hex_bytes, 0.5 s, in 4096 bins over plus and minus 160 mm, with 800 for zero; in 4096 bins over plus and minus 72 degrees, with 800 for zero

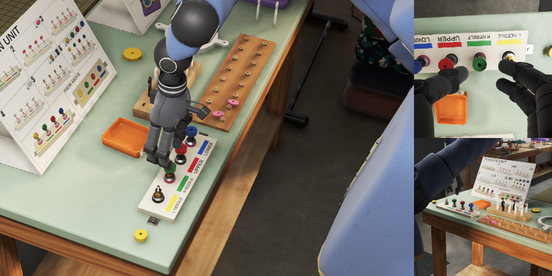R -20 1089 1094, 0 100 0, -46 -1 -89, 42, tips 0 -33 176, 15 31 178, -15 31 178. Base. Camera 2071, 4 69 72, 100 -6 0

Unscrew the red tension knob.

76F4AF7F77FA7FFC1AB90800800800800800800800800800800800800
